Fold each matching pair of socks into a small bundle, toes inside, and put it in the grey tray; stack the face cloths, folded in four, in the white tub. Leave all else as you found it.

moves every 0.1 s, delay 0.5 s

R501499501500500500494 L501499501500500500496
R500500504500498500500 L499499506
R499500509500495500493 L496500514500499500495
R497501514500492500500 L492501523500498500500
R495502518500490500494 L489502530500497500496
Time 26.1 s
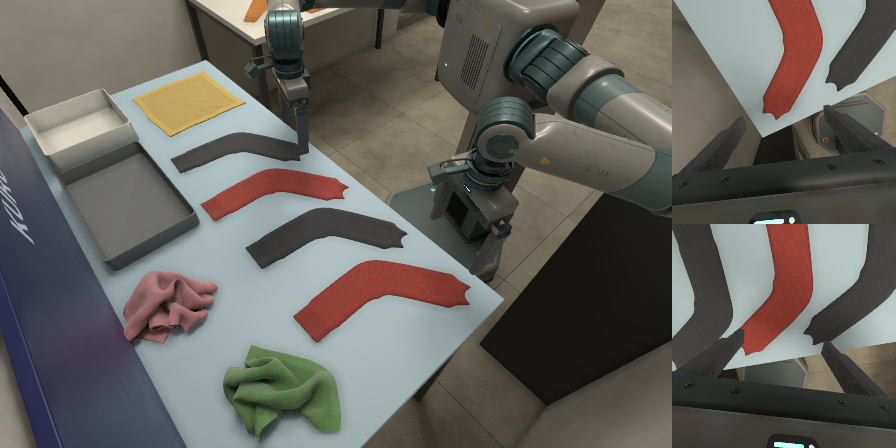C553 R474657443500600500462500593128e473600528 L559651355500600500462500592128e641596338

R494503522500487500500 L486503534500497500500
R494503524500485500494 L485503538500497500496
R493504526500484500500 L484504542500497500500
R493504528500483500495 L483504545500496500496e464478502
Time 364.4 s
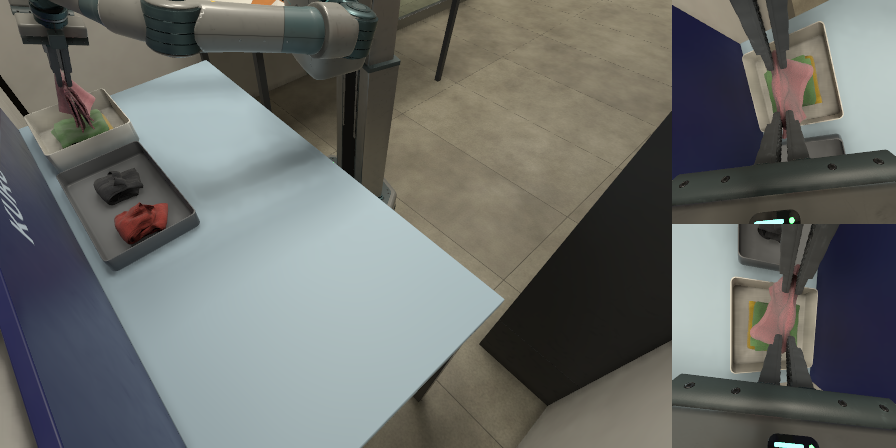C553 R306639490491593463423470444008e350597588 L319639472463593502577530556008e422583435

hold
hold
R501499500500500501500
hold
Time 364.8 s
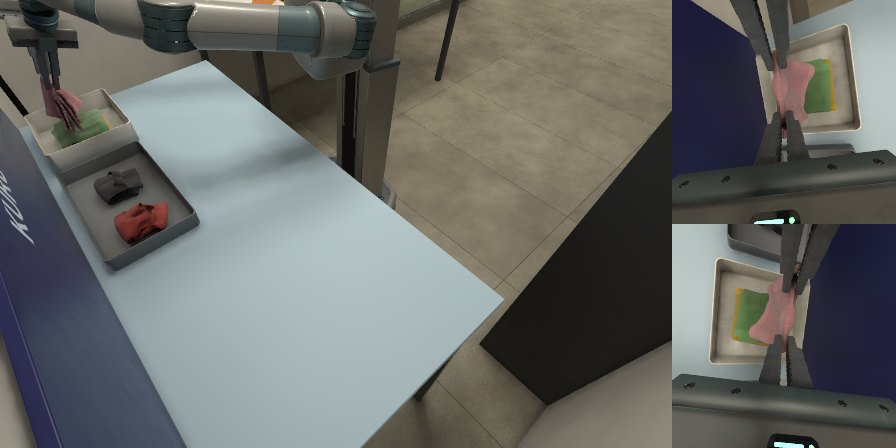C553 R296641488491591460428467439008e351599582 L310641472460592497572533561008e417585444

L502499500500499500500
hold
R502498499
hold
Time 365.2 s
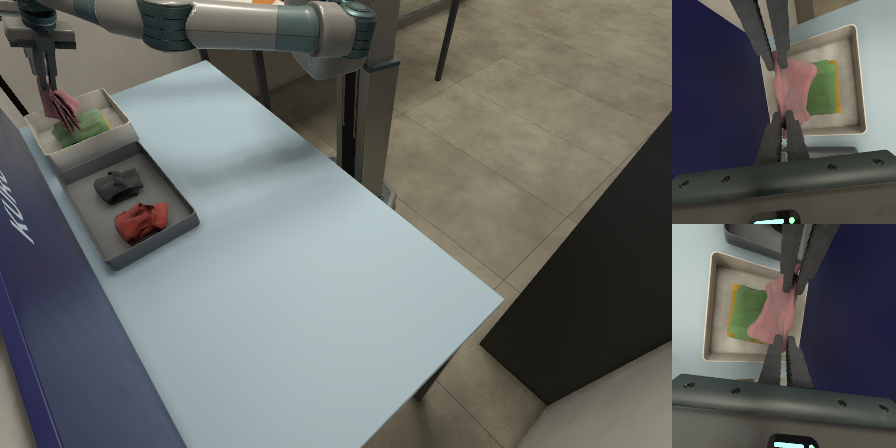C553 R295642488491591460429466438008e351599582 L309641471459591497571534561008e417586444

hold
R502498499
hold
hold
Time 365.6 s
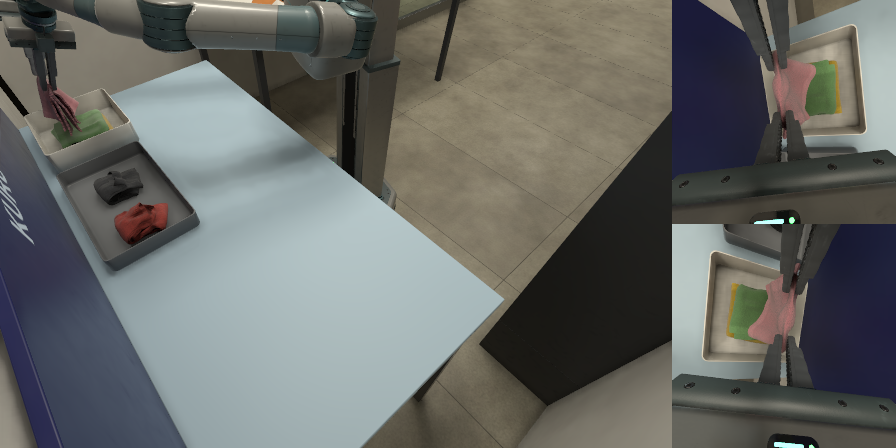C553 R295642488491591460429466439008e351599582 L309642471459591496571534561008e417586444

hold
hold
hold
hold
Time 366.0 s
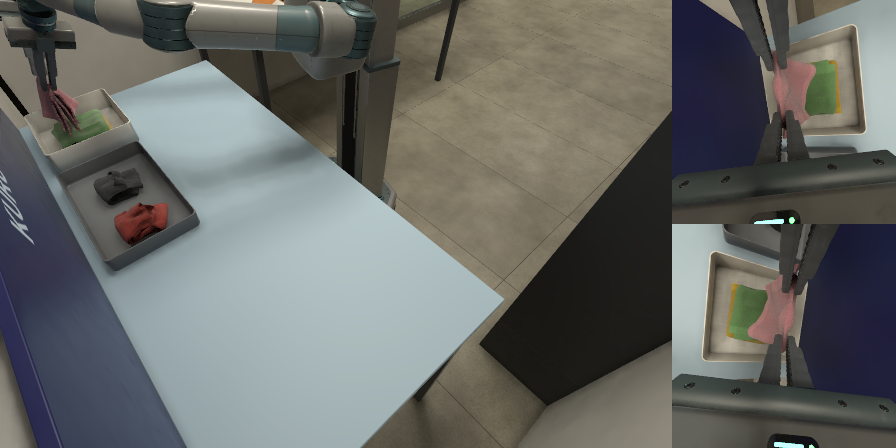C553 R295642488491591460429466439008e351599582 L309642471459591496571534561008e417586444

hold
hold
hold
hold
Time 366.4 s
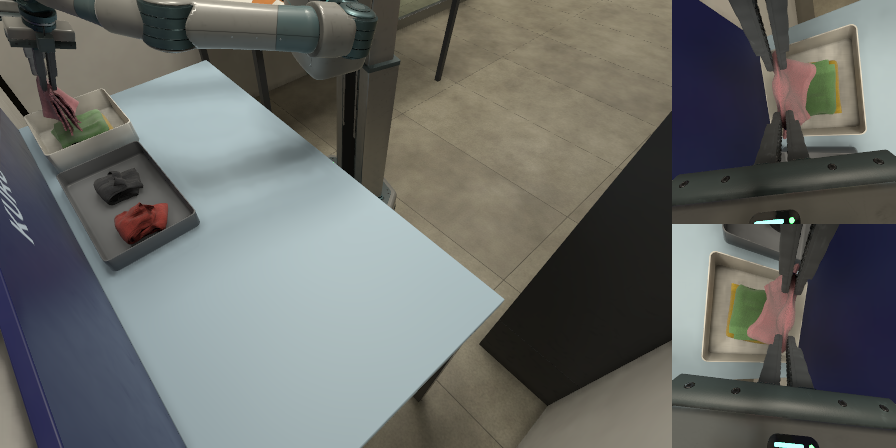C553 R295641488491591460429466439008e351599582 L309641471459591496571534561008e417586444

hold
hold
R498501497498499502500 L498501497499500503500
R494503494496499504500 L493504494497500505500
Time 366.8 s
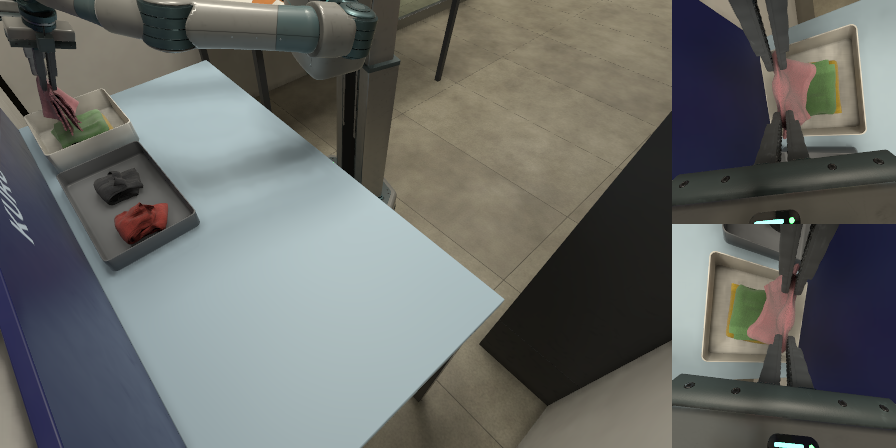C553 R295641488491591460429466439008e351599582 L309641471459591496571534561008e417586444

R489507491494500507500 L488508490494500507500e498505502
R485509489493500509500 L485510488493500509500e498505501
R484510488492500510500 L484510487492500510500
R484510486491500511500e498515506 L484509487491500511500
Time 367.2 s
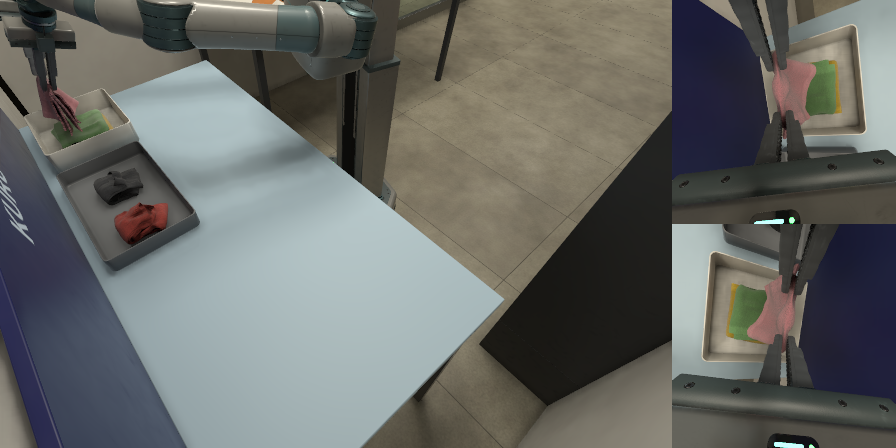C553 R294641487490591460429465439008e351599582 L309641471459591496571535561008e417586444

R485510486491500511500 L485509486491500511500
R486508486490500511500 L486509486491500511500
R486507487490500511500 L487508486491500511500
R488507487490500511500 L487507487491500511500
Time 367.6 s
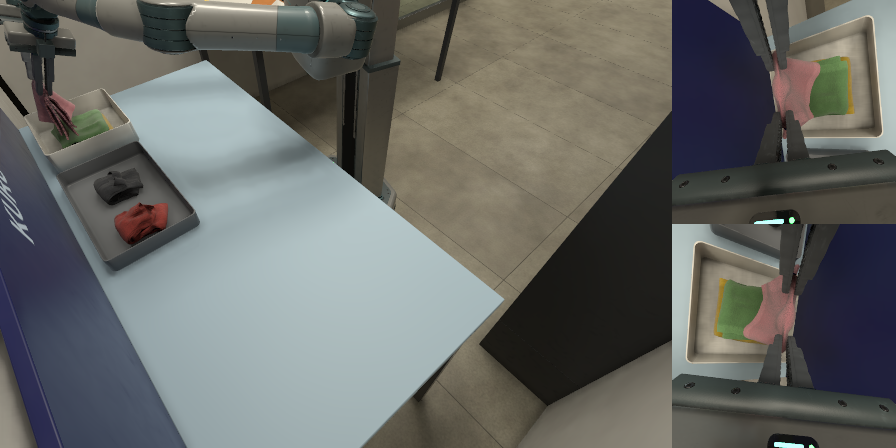C553 R291644485485588455431458441008e350601583 L305644469453588491569542559008e417586444

R489507489492500510500 L490507489492500510500
R493508492493500508500 L493507492493500508500
R496508495495500506500 L497508495495500506500
R500508498496500504500 L500508498496500504500
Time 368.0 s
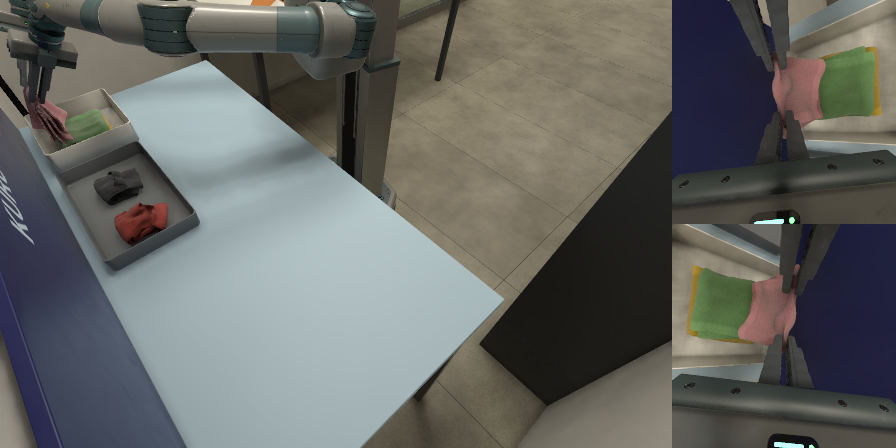C553 R285648480474580446438444446008e350607587 L299648464443580482562556554008e417588443

R503508501 L502509501
R505507503498500502500 L504508502498500502500
R507506505 L507507505
R509505507 L510505507
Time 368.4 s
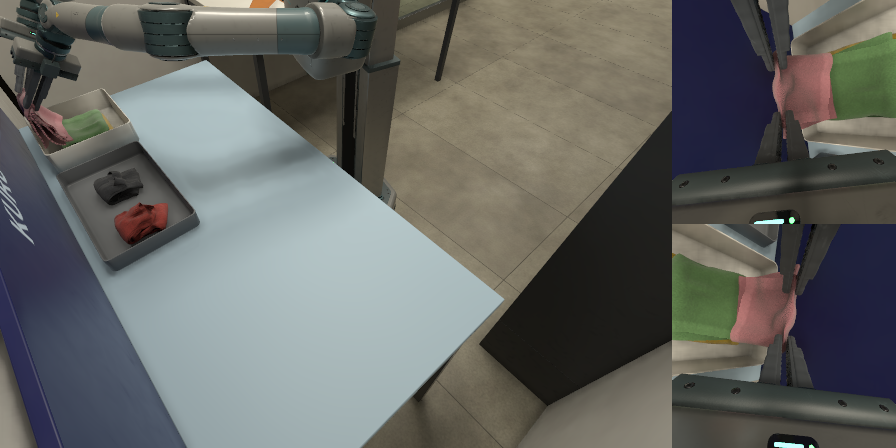C553 R282650478468574440443435450008e349611589 L296650461436574477557565550008e417589442

R513504509 L513504509
R515503511 L515503511
R517503513 L517502513e501497499
R517502514e501500517 L517502513e501495500
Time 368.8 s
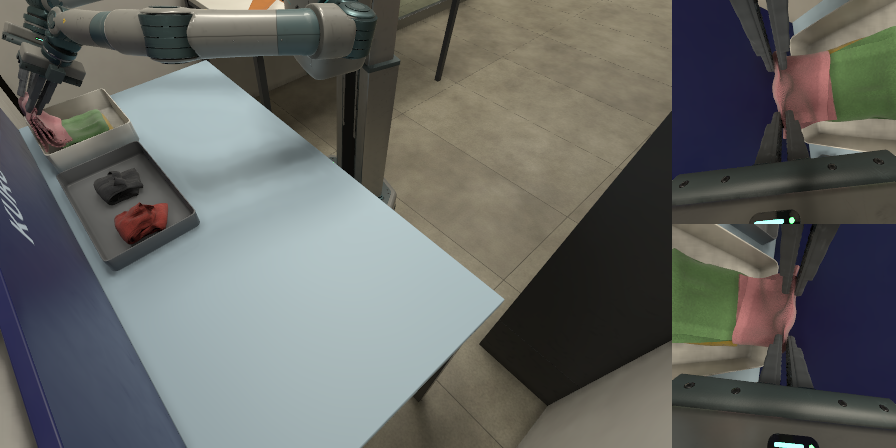C553 R282653478466571438444432452008e349614592 L296653462434571475556568548008e417591441

R516501512 L515501512e501496500
R513500510 L513501509
R509500506 L509500506
L506500503
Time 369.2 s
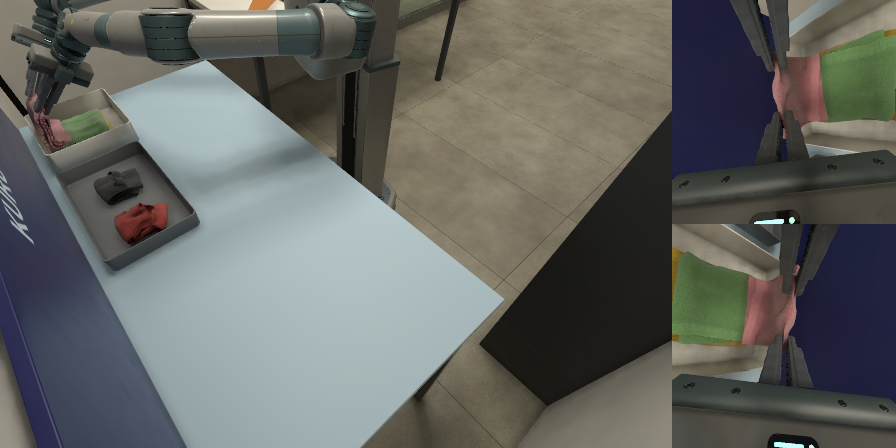C553 R286655481466571438445431453008e349616598 L300655465434571475555568548008e418590440

hold
hold
hold
R502498500
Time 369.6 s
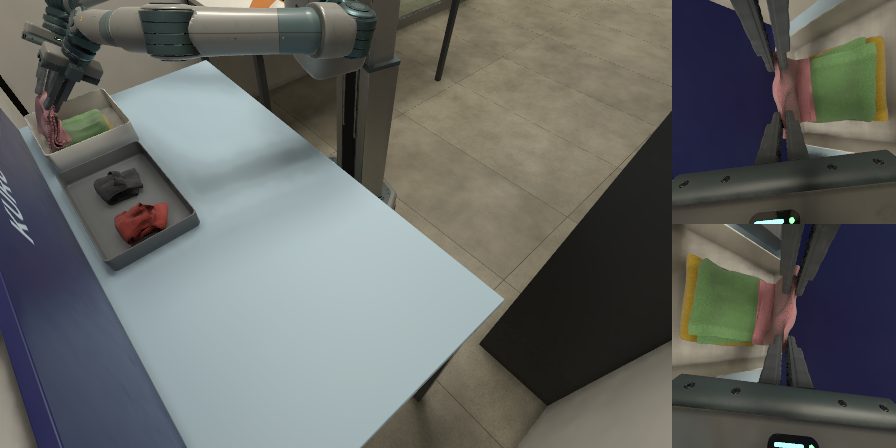C553 R290655485466571438445431453008e350615603 L304655468434571475555569547008e418589439

hold
L502498499
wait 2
R500494499 L501494498
R499489498500500501500 L500489497
R497483496499500502500 L498483495499500501500
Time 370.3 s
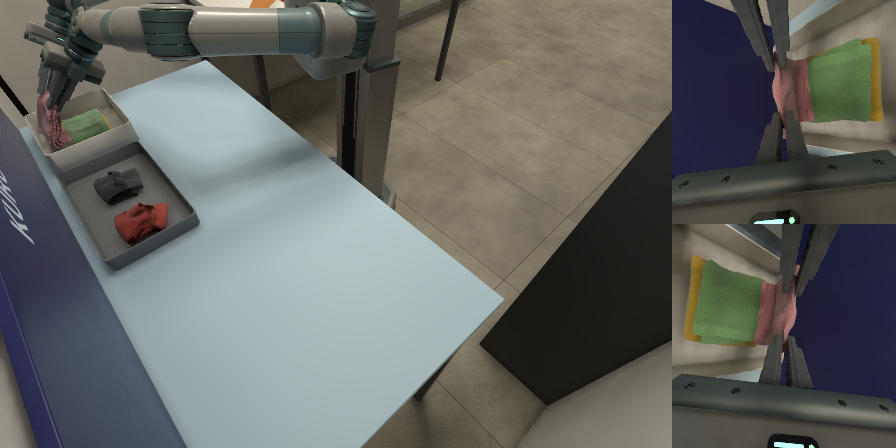C553 R290655485466571438445432452008e350615604 L305655469434571475555568548008e419589439

R496480495 L497480494498500502500
R495480494498500502500 L495479493
R494481493498500502500 L494480493498500503500
R493484492 L493483491
R491486491499500503500 L492486490498500502500
R490488490499500503500 L490489489498500502500
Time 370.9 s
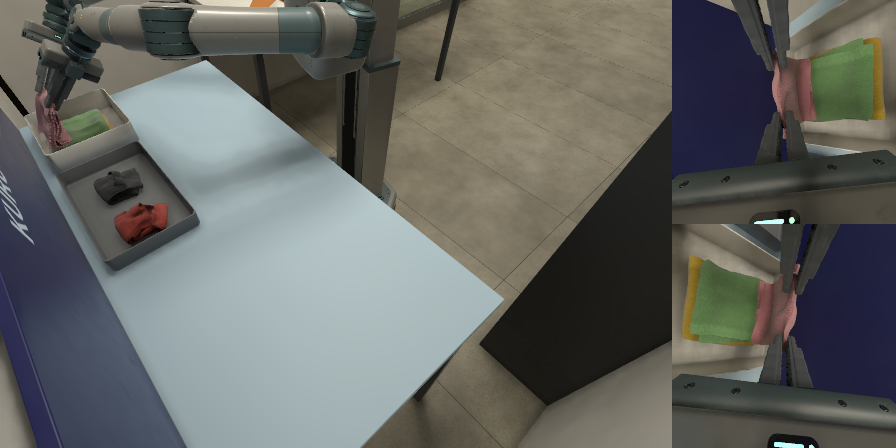C553 R290653484465570438445431453008e350614603 L304653468434571475555569547008e419587439

R489490489498500503500 L489490488498500502500
R490491489 L490492489498499502500
R491493491 L492493490
R495495494 L495495493499500502500
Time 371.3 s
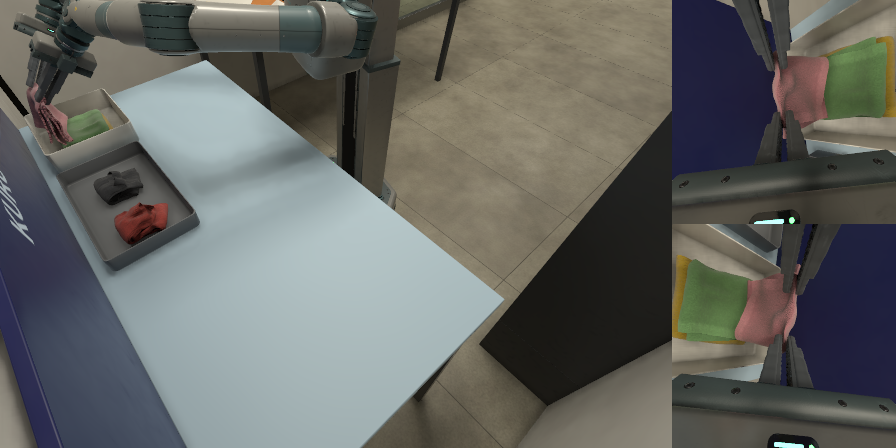C553 R287647482464569437446429454008e349612600 L302647466432569474554571546008e419585439

hold
hold
R501498499500501501500
hold
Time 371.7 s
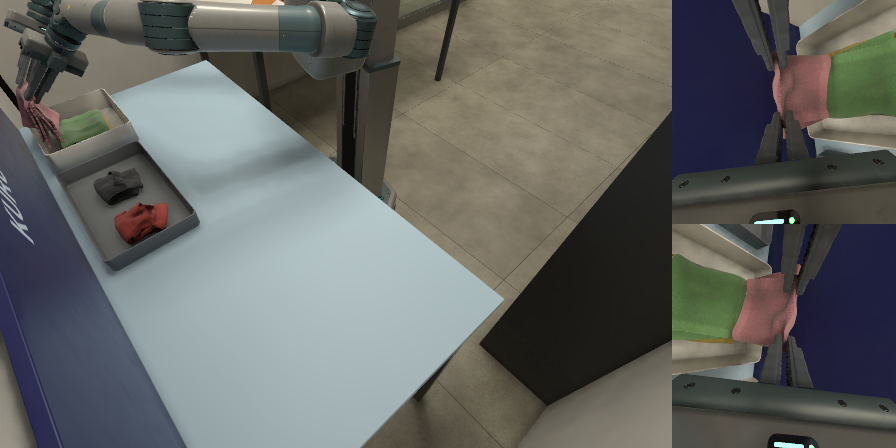C553 R284645480463567436448428455008e349612597 L298645463431567473553572545008e419586440

hold
hold
hold
hold
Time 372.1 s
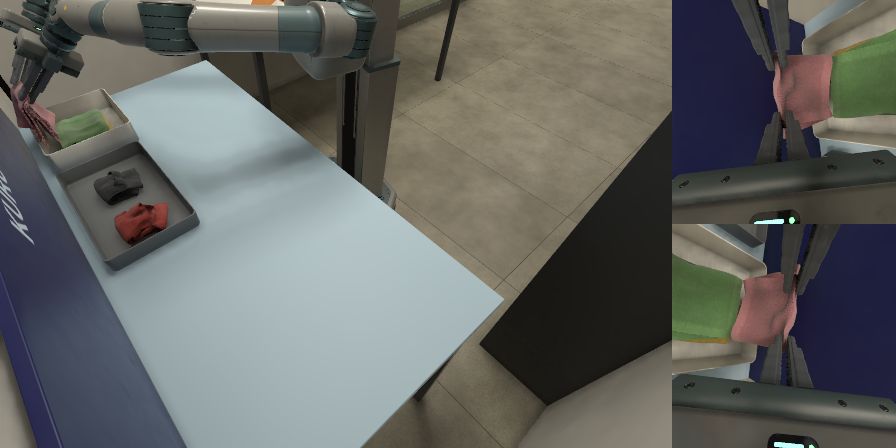C553 R283644478463567435448427455008e349612595 L297644461430566472552573544008e419586440

hold
hold
hold
hold
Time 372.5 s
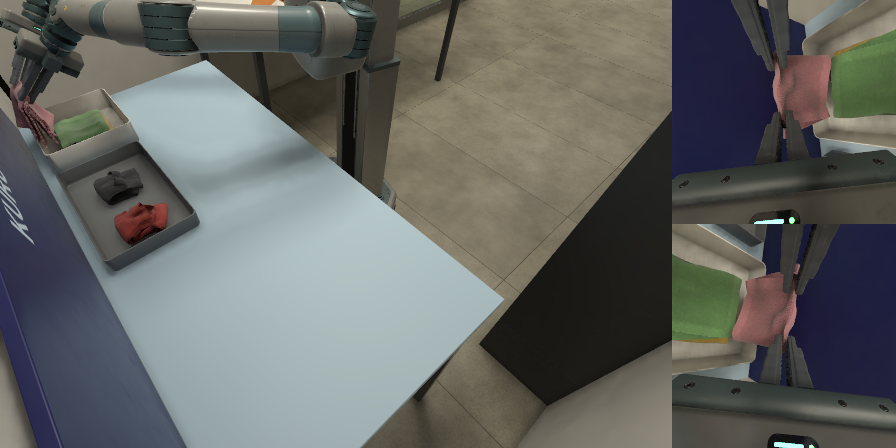C553 R282644478462566436448427455008e349612595 L297644461430566472552573544008e419586440

hold
hold
hold
hold
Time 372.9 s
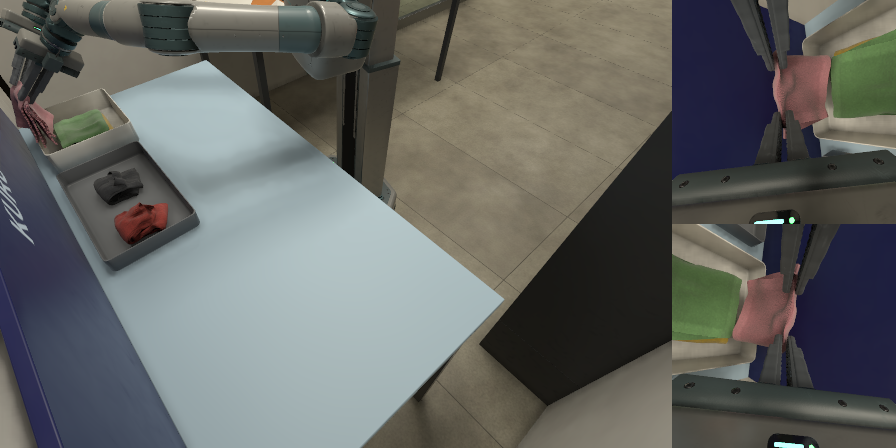C553 R282644478462566436448427455008e349612595 L297644461430566472552573544008e419586440

hold
hold
R498499497 L498500496
R494501493 L494501493
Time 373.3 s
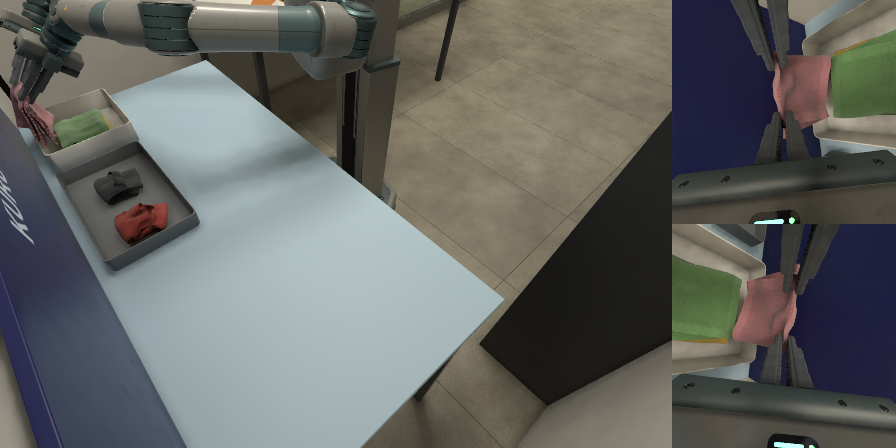C553 R282644478462566436448427455008e349612595 L297644461430566472552573544008e419586440

R489502489 L490502489500499500500e494507509
R486504487500500500500 L487503486
R487504487501500500500 L488504487500500499500
R490505490501500499500 L490505489501500499500
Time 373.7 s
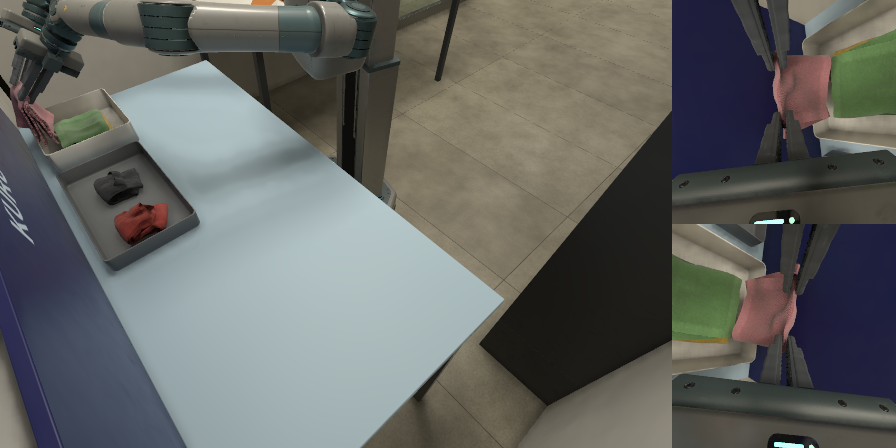C553 R282644478462566436448427455008e349612595 L297644461430566472552573544008e419586440

R494508493 L495508493
R498511497 L498511496501500499500
R500515499501500499500 L501515498
R501516500 L501517499501500499500
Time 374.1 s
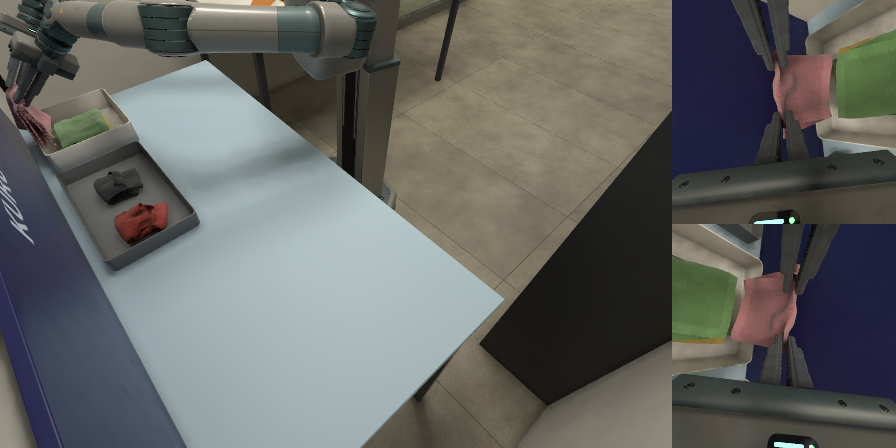C553 R279645475463567435448427455008e349612589 L293645458431567472552573545008e417588442

R502515500502500499500 L502516500501500499500
R502513501502501499500 L503514500502500498500
R504509503503501498500 L505509502502500497500
R507505505503500497500 L507504505503500497500
